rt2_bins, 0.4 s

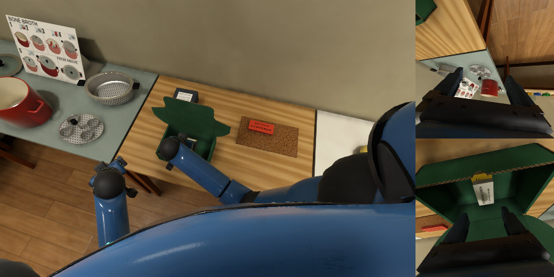R 486 -32 113, 46 -26 -85, 51 86 1, 72. L 409 267 208, 55 32 -77, -50 87 0, 94. Base. Camera 92 -16 895, 44 -12 -89, -27 -96 0

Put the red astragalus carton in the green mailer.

0 94 71 140 140 145 174 59 128 128 128 128 128 128 0 128 128 128
